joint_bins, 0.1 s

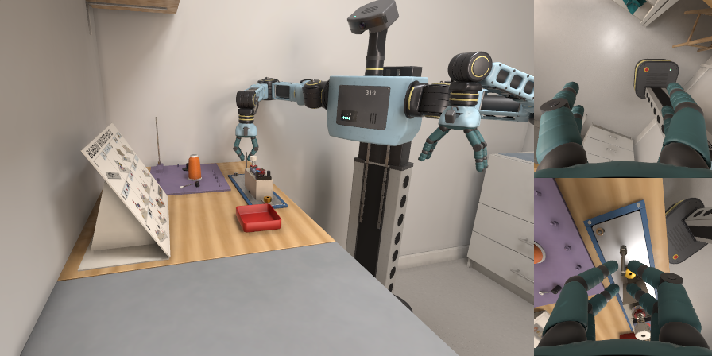R joints 71 97 -76 132 -92 85 79, 333 -363 108, 1 0 -100, -72 69 -1, 11, tips 19 -14 131, 19 14 131, -19 13 131, -19 -13 131. L joints 100 103 -78 138 -75 106 -54, 285 360 219, 0 0 -100, 0 -100 0, 112, tips 19 66 131, 19 -66 131, -19 -66 131, -19 66 131. Torso joints 680. Base. Camera 1187 594 406, -68 -67 -29, -70 71 2

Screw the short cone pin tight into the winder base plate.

128 131 128 131 128 127 84 27 128 128 128 128 128 128 128 128 128 128 128 128 128 128 128 128 128 128 128 255 128 128 128 128 128 128 128 128 128 128 128 128 128 128 128 128
